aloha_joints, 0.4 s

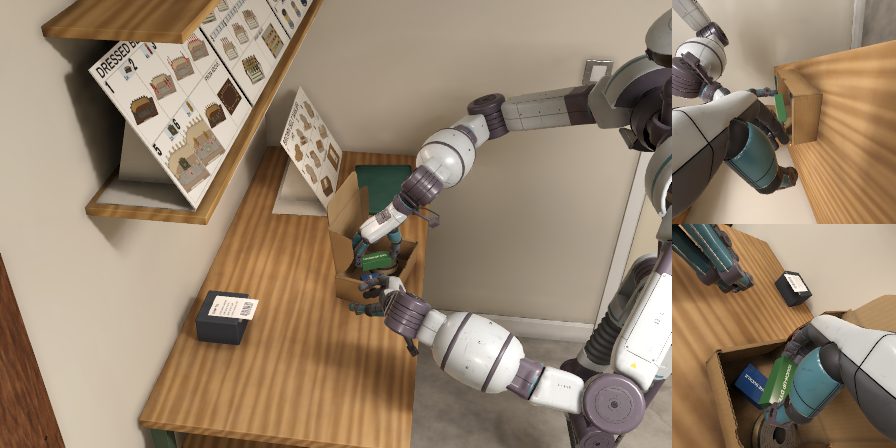R joints 67 39 -76 107 31 -73 46, 684 -84 950, 7 -20 -98, 94 34 -1, 78, tips 22 7 153, 30 106 154, 6 106 155. L joints 35 37 -29 95 -84 54 55, 715 114 967, 75 -43 -51, 47 88 -4, 40, tips 22 -28 153, 29 -88 154, 6 -88 154. Torso joints 563. Base. Camera 699 1495 2149, 5 -82 -57, -100 -5 0
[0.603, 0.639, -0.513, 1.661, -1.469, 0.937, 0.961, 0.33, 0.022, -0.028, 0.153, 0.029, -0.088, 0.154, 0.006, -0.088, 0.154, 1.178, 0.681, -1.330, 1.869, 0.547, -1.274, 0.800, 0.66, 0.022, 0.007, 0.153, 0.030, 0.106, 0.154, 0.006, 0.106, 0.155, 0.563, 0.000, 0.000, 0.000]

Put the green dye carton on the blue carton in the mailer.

[0.602, 0.639, -0.513, 1.661, -1.468, 0.937, 0.960, 0.33, 0.021, -0.028, 0.153, 0.029, -0.088, 0.154, 0.006, -0.088, 0.154, 1.126, 0.665, -1.353, 1.815, 0.484, -1.217, 0.821, 0.53, 0.023, 0.033, 0.151, 0.030, 0.088, 0.153, 0.006, 0.098, 0.154, 0.563, 0.000, 0.000, 0.000]
